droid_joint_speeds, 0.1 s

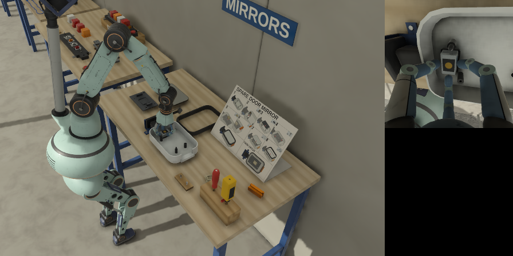R joints 40 18 125 18 40 67, 272 -211 51, -4 16 -99, -53 -84 -11, 37, tips 0 -28 147, 24 14 146, -20 11 146. Torso joints 258. Base. Camera -457 -1350 1241, 48 59 -65, 79 -61 2

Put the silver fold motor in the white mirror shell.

[0.04, -0.34, -0.13, -0.14, 0.46, 0.16, 0.74, 0.000, 0.000, 0.000, 0.000, 0.000, 0.000, -0.030, 0.024, 0.002, 0.000, 0.000, 0.000, 0.00]
